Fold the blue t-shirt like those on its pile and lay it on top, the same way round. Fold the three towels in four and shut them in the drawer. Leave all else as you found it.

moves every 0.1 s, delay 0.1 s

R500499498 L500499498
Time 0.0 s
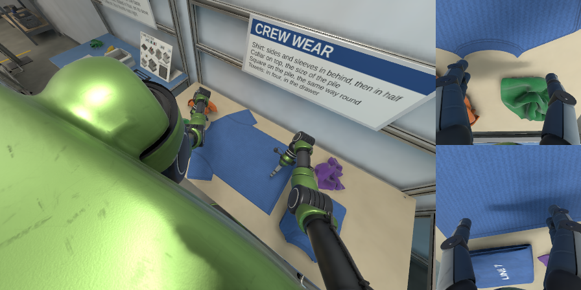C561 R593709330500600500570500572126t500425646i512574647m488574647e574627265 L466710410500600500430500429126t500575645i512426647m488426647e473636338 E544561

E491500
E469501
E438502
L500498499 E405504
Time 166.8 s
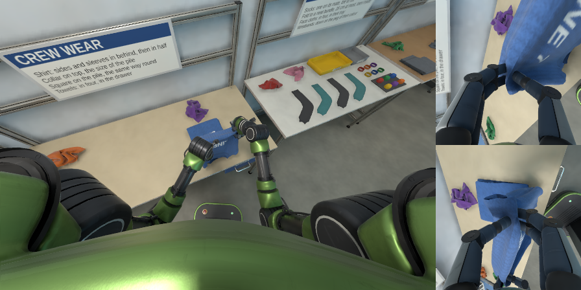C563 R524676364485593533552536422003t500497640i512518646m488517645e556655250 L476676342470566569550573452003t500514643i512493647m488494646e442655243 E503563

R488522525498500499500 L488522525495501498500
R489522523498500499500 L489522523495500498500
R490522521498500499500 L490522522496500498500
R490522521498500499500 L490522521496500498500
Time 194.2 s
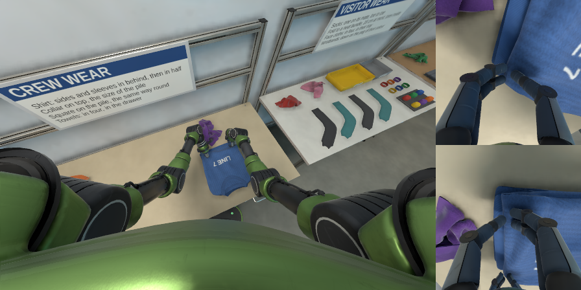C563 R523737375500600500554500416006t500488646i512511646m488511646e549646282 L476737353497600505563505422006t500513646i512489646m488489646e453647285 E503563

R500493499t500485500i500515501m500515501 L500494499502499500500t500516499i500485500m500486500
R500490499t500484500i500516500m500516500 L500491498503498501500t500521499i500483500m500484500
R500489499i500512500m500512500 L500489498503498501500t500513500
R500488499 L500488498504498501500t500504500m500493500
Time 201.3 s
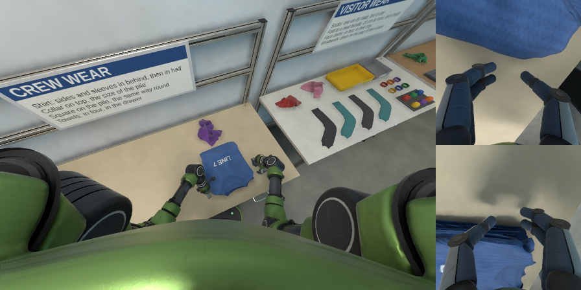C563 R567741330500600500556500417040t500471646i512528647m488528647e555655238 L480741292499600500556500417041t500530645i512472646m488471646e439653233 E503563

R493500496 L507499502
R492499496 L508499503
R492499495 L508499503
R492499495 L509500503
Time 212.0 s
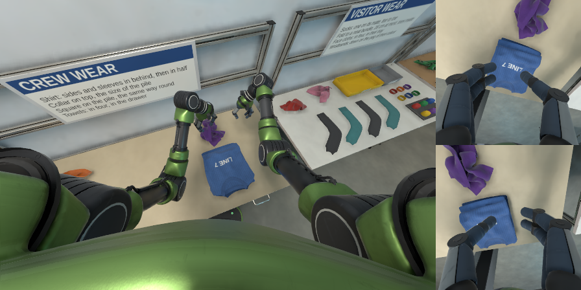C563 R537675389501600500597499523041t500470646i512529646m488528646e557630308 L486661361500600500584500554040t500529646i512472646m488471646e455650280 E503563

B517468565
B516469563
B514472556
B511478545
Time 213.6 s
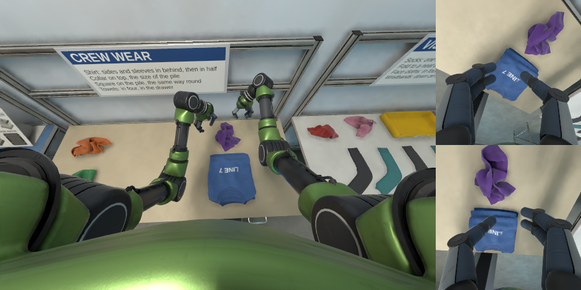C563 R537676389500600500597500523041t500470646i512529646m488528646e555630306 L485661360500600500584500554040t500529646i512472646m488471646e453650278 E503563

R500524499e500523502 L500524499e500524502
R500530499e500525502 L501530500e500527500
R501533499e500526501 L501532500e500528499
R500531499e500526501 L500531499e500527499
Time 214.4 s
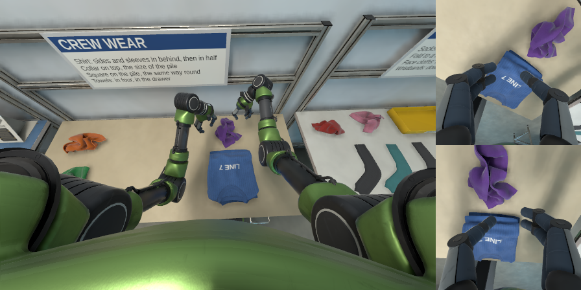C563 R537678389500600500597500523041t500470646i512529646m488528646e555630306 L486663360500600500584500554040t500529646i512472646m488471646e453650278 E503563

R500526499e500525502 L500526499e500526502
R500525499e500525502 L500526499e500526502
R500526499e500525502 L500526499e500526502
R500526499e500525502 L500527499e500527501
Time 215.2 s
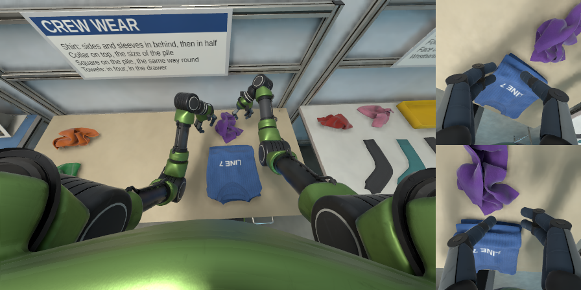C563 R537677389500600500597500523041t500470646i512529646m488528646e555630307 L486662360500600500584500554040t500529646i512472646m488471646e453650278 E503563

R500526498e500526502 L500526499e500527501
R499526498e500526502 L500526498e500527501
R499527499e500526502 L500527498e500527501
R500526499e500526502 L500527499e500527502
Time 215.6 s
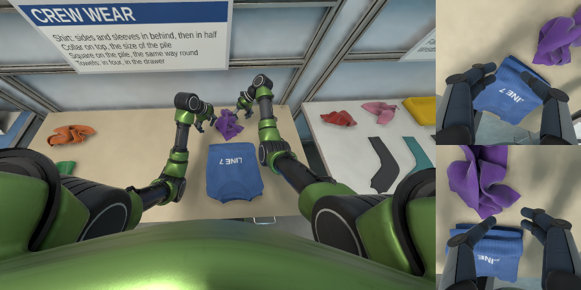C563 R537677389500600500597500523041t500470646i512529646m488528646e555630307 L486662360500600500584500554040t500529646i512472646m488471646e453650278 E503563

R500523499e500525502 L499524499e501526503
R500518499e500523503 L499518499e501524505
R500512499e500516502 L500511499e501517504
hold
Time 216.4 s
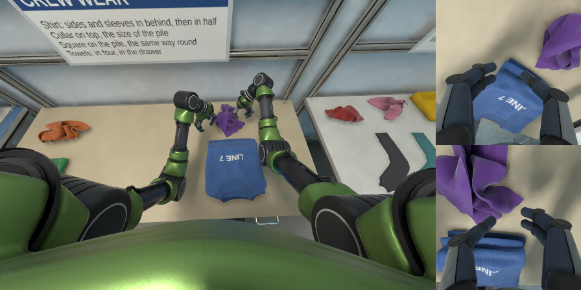C563 R537676389500600500597500523041t500470646i512529646m488528646e555630307 L486661360500600500584500554040t500529646i512472646m488471646e454650279 E503563

R500502501500507500500t500506498i500496499m500496499
R500504501500511500500t500502500i500498500m500498500
R499505501500513500500t500506499i500496500m500496500
R499506502500514500500t500499501i500500501m500500501
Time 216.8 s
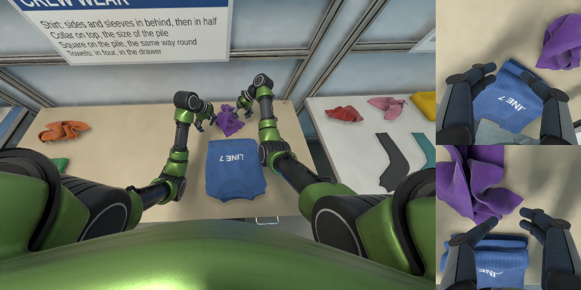C563 R537677389500600500599500515035t500474645i512527646m488526646e555631306 L485661360500600500584500554040t500529646i512472646m488471646e454650279 E503563

R499506502501515500500
R500506503501516500500
R500507503501517500500m500501500
R500507503500518500500t500499500
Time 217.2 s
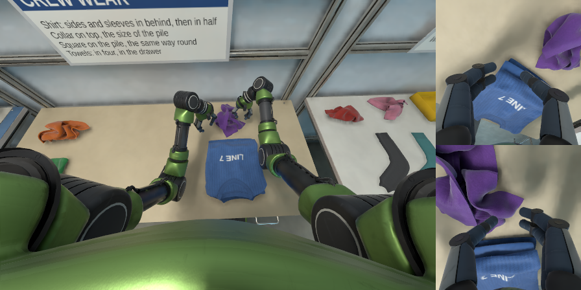C563 R537679391500600500600500498036t500473646i512527647m488526647e556633304 L485661360500600500584500554040t500529646i512472646m488471646e454650279 E503563

R499507503500518500500
R499507503500518500500
R499507503501518500500
R500508503501517500500
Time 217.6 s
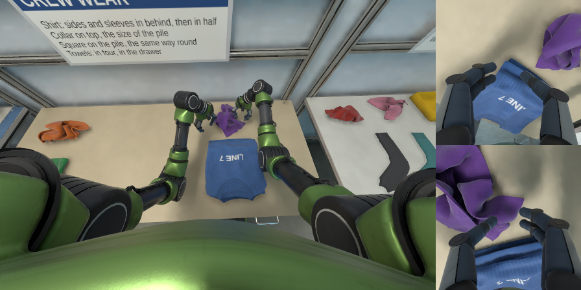C563 R537681392500600499597499477037t500473646i512527647m488527647e555634302 L485661360500600500584500554040t500529646i512472646m488471646e454650279 E503563

R499510502501515500500
R500518501501510500500
R500527500
R500531499500502500500
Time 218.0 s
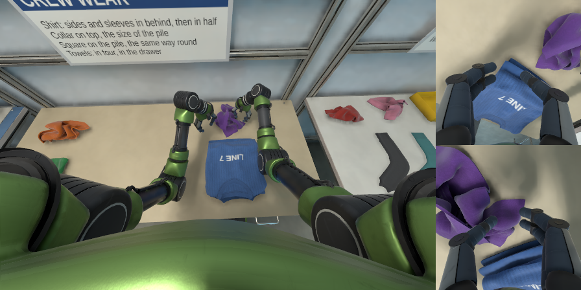C563 R537686393500600500593500462037t500472646i512527647m488527647e555636300 L485661360500600500584500554040t500529646i512472646m488471646e454650279 E503563

R500530499
R500520499
hold
hold
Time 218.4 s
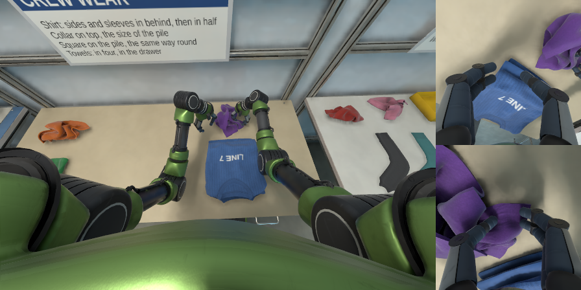C563 R536695393500600500592500461037t500473645i512527647m488527647e555636300 L485661360500600500584500554040t500529646i512472646m488471646e454650279 E503563

R500501498
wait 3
R500501499
R500502499
Rt500499500
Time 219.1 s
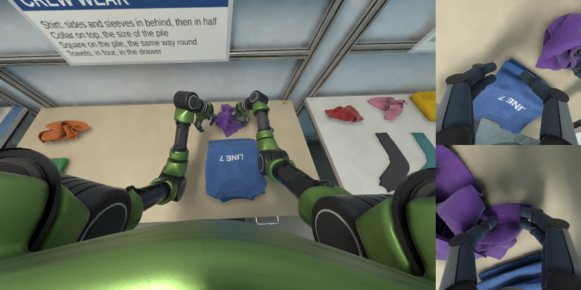C563 R537695393500600500592500461037t500473645i512527647m488527647e555636299 L485661360500600500584500554040t500529646i512472646m488471646e454650279 E503563

R500502499
hold
hold
R500502499t500499501
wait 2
Rt500498501
hold
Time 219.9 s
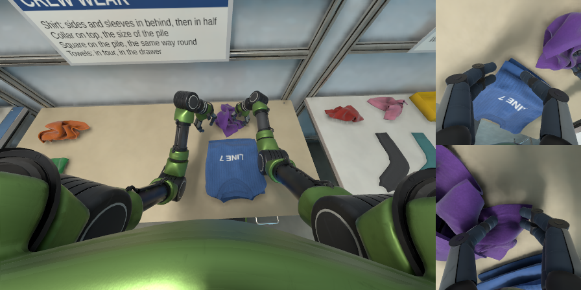C563 R536696393500600500592500461036t500473645i512527647m488527647e555636300 L485661361500600500584500554040t500529646i512472646m488471646e454650279 E503563

hold
Rt500505500i500495500m500494500
hold
Rt500505500i500494500
Rt500505500i500494500m500494500
Rt500505500i500494500m500494500
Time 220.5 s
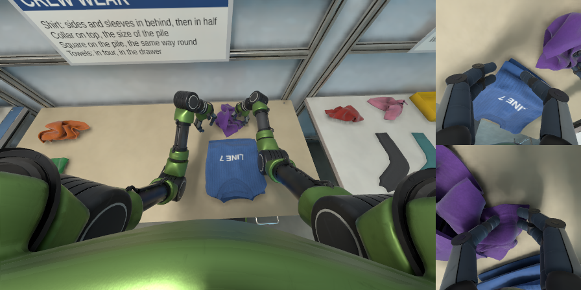C563 R536696393500600500592500461027t500477645i512522647m488521647e555636300 L486661360500600500584500554040t500529646i512472646m488471646e454650279 E503563

R501503499t500505500i500494500m500494500
Rt500505500i500494499m500494499
Ri500494499m500493499
R501502498t500499500i500495500
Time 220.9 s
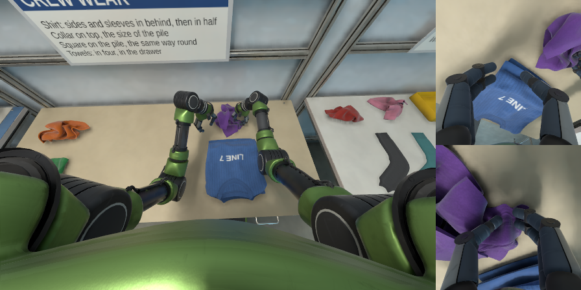C563 R536696393500600500592500461016t500482645i512515647m488516647e555636300 L486661361500600500584500554040t500529646i512472646m488471646e454650279 E503563

Ri500496500m500494499
Ri500496500m500494499
Ri500495500m500494499
Ri500495500m500494499
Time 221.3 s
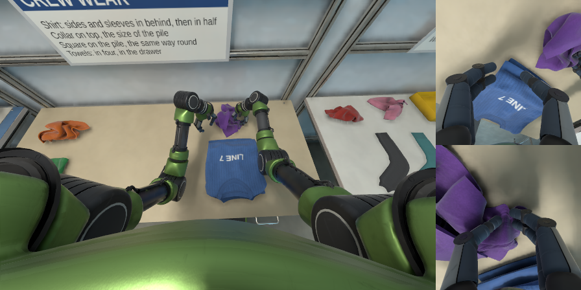C563 R537696393500600500592500461013t500480645i512510646m488513647e555636300 L485661361500600500584500554040t500529646i512472646m488471646e454650279 E503563

Rt500499500i500495500m500494499
Ri500495500m500494499
R500503499i500495500m500494499
Rt500499501i500495500m500493500
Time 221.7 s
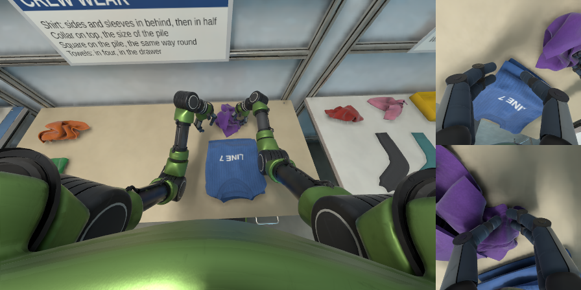C563 R537696393500600500592500461010t500479645i512504647m488510647e555636300 L485661361500600500584500554040t500529646i512472646m488471646e454650279 E503563

R499502499i500499499m500498499
Rt500513496i500490495m500488495
Rt500526488i500481488m500479488
Rt500534481i500475484m500472483
Rt500530483m500474485
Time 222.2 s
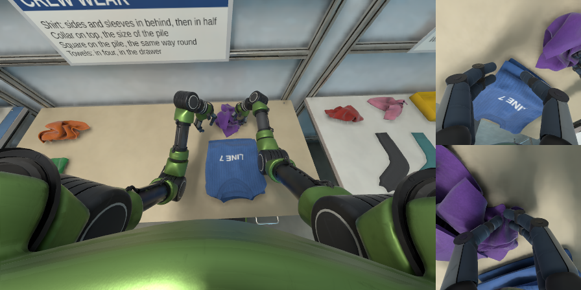C563 R536696393500600500592500461003t500483644i512500645m488507647e555636300 L485661361500600500584500554040t500529646i512472646m488471646e454650279 E503563

R500502498
Rt500526485i500478486
hold
hold
R500502498
hold
R500503498
hold
R500502498
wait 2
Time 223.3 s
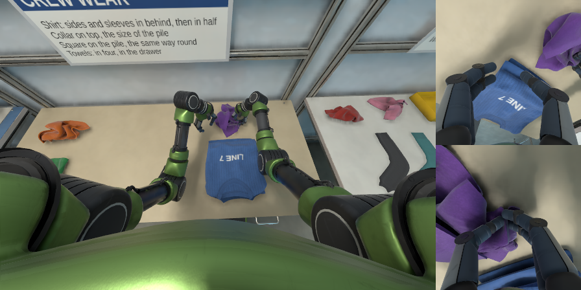C563 R536697393500600500592500461000t500486642i512498644m488505646e555636300 L485661360500600500584500554040t500529646i512472646m488471646e454650279 E503563

hold
R500503498
hold
hold
R500502498
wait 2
R501496498
R503490497
R504483497
R505478498t500524487i500485490
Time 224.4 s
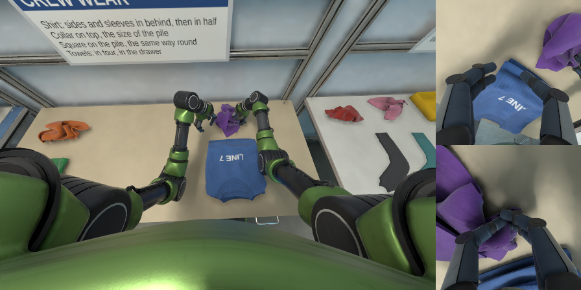C563 R537696393500600500592500461000t500488641i512492642m488505646e555636299 L485661360500600500584500554040t500529646i512472646m488471646e454650279 E503563

R508476498500501500500
R512476497500502500500
R516477497500503500500i500485490
R519478497500503500500
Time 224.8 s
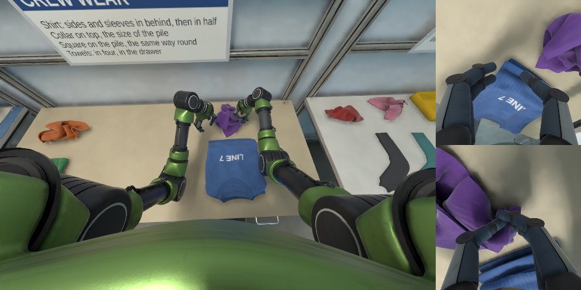C563 R539688392500600500592500460000t500489641i512492642m488505646e556637299 L486661360500600500584500554040t500529646i512472646m488471646e454650279 E503563

R520480497500503500500
R520481497500503500500
R517483497500503500500m500475485
R515486498500503500500
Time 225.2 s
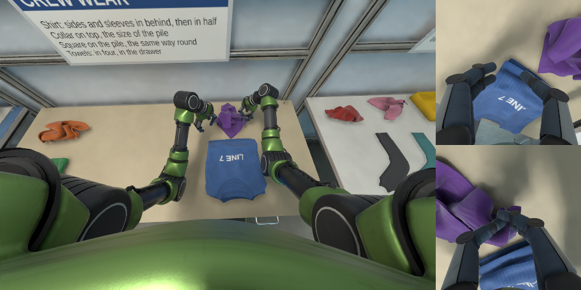C563 R546682392500600500590500457000t500489641i512492642m488505646e558637298 L485661360500600500584500554040t500529646i512472646m488471646e453650279 E503563

R510490498
hold
hold
hold
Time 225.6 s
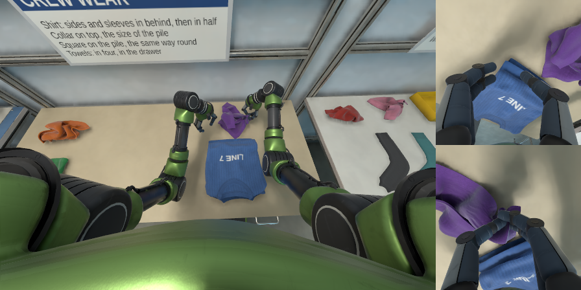C563 R549678391500600500589500455000t500489641i512492642m488505646e560637298 L485661360500600500584500554040t500529646i512472646m488471646e453650279 E503563

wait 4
R499499500
hold
hold
hold
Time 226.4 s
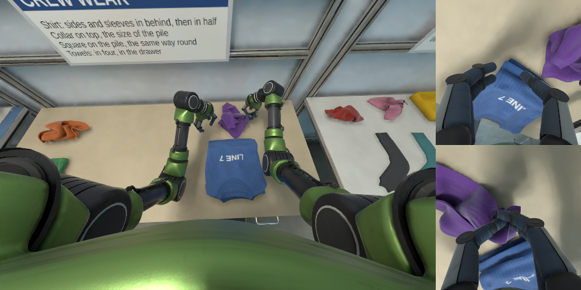C563 R549678391500600500589500455000t500489641i512492642m488505646e560637298 L485661360500600500584500554040t500529646i512472646m488471646e453650279 E503563

R498493501501501500500 L496498496
R496486503501502500500 L492497493
R493479505500503500500 L487496490
R492474506500504500500 L484496488
R491471507500504500500 L482495487
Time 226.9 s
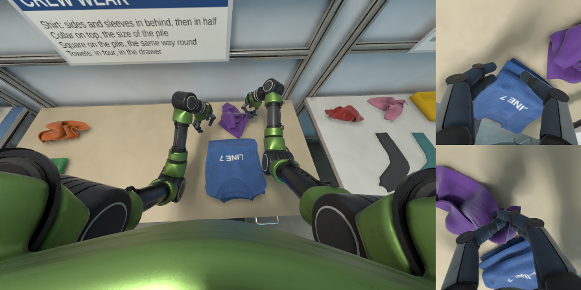C563 R548675392500600500588500453000t500489641i512492642m488505646e559636299 L483660359500600500584500554040t500529646i512472646m488471646e453650278 E503563

R491468508500505500500 L481494486
R490467507500505500500 L480494485
R488466507500506501500 L479494485
R486465505500506501500 L479494484
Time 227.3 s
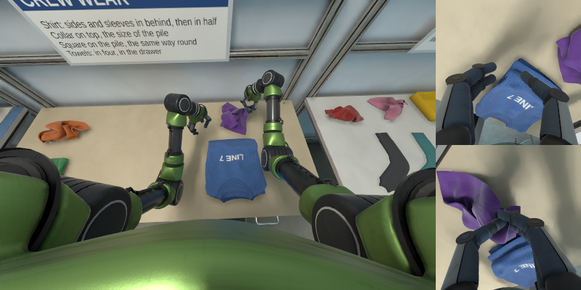C563 R546665395500600500586500449000t500489641i512492642m488505646e558634303 L477659355500600500584500554040t500529646i512472646m488471646e451651274 E503563

R484465502500507500500 L479494484
R484466500500508500500i500484489 L479495484
R484467499500508500500 L479495485
R485469499500508500500 L481495486
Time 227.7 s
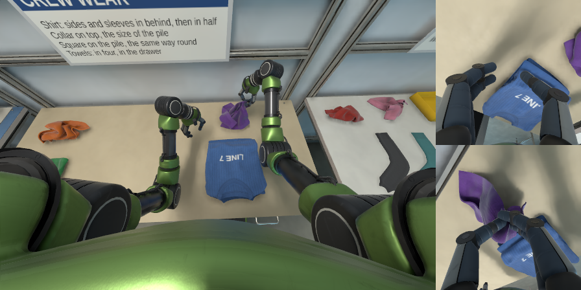C563 R541654397500600500582500442000t500489641i512492642m488505646e556631306 L470657350500600500584500554040t500529646i512472646m488471646e449652271 E503563

R486471499500507500500 L482495487
R488474499500506500500 L484495488
R489478499500505500500 L486495489
R493484499500504500500
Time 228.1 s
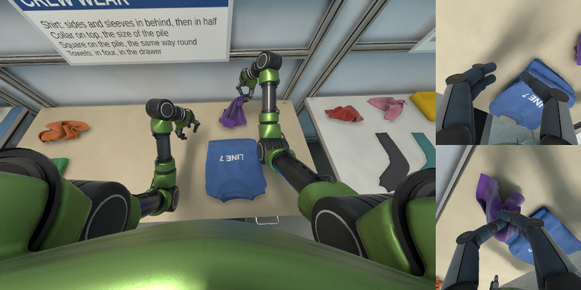C563 R536645397500600500577500436000t500489641i512492642m488505646e553628309 L464655346500600500584500554040t500529646i512472646m488471646e447653268 E503563

hold
R499496499
hold
hold
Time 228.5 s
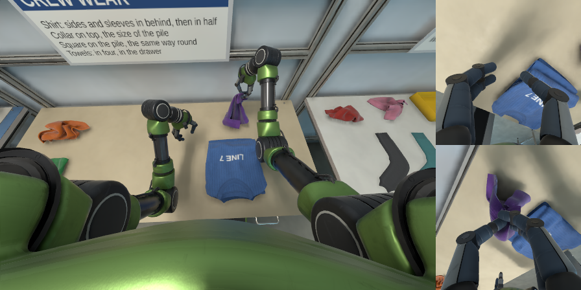C563 R534641397500600500574500433000t500489641i512492642m488505646e552627310 L462655344500600500584500554040t500529646i512472646m488471646e447653267 E503563

R500498499 L500499499
R500495499e500496501 L500496499e500496501
R500490499e500490500 L500490499e500491501
R500484499e500484500 L500483499e500484501
